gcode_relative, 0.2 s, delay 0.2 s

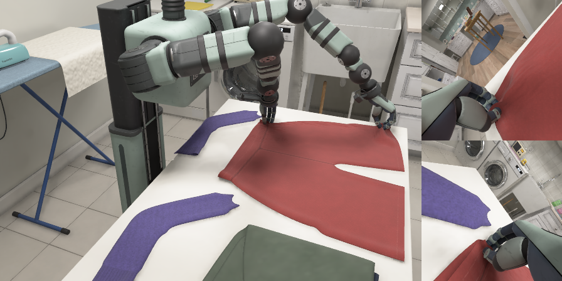R 287 196 11, 0 -3 -100, -8 100 -3, 0, tips 13 39 100, 17 50 104, 4 52 104, -10 50 102. L 665 306 13, 1 0 -100, -100 -7 -1, 1, tips 14 -37 100, 18 -51 104, 3 -51 103, -10 -50 102. Base. Camera 560 -979 640, -32 80 -51, 93 37 -1

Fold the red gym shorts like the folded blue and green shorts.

T1 G91 G1 X0.1 Y-1.0 Z-0.4
T1 M100 (middle) 0.0 -1.1 -0.3
T2 G91 G1 X-0.8 Y0.0 Z-0.5 A0.0 B0.0 C0.0 S0.0
T2 M100 (index) 0.3 1.7 -0.7
T2 M100 (middle) 0.7 1.4 -0.3
T2 M100 (ring) 0.0 0.9 0.0
